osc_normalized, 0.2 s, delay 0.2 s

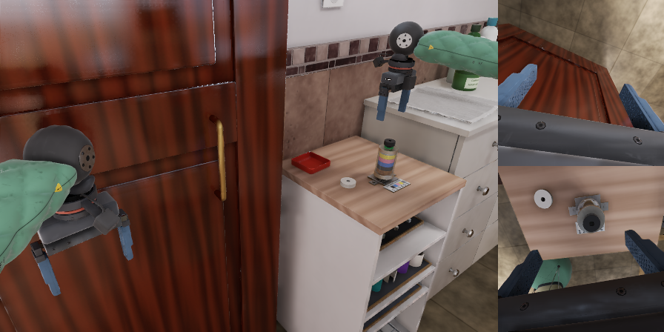R 732 -580 239, 0 1 -100, -1 -100 -1, 110. L 751 313 171, 0 0 -100, 0 100 0, 110. Base. Camera 244 397 596, 67 -57 -47, -65 -76 -1

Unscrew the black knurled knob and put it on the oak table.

[-0.004, -0.030, -0.047, 0.005, 0.005, -0.072, -1.00, 0.000, 0.000, 0.000, 0.000, 0.000, 0.000, -1.00, 0.000, 0.000, 0.000]
